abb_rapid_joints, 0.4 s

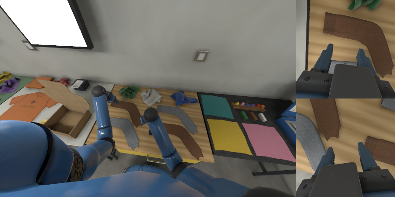R joints -42 12 114 -4 -107 10, 438 84 923, 29 16 -94, 50 -87 0, 58. L joints 23 17 110 9 -107 -19, 549 380 942, 37 0 -93, 0 -100 0, 58. Torso joints 658. Base. Head 10 50. Camera 109 16 1579, 63 11 -77, 17 -98 0
T_ROB_R: MoveAbsJ [-42.0,12.2,114.2,-4.4,-107.0,10.2], vmax, fine, tool0;
T_ROB_R: g_MoveTo 58.0;
T_ROB_L: MoveAbsJ [23.0,17.2,110.4,8.8,-107.0,-19.1], vmax, fine, tool0;
T_ROB_L: g_MoveTo 58.0;
Set_torso [657.7];
Set_base [0.0,0.0,0.0];
Set_head [10.0,50.0];

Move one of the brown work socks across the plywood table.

T_ROB_R: MoveAbsJ [-41.8,11.8,115.0,-4.2,-107.1,10.0], vmax, fine, tool0;
T_ROB_L: MoveAbsJ [22.7,16.9,111.3,8.5,-107.4,-18.8], vmax, fine, tool0;
Set_base [24.3,53.2,2.4];
Set_head [10.1,50.0];
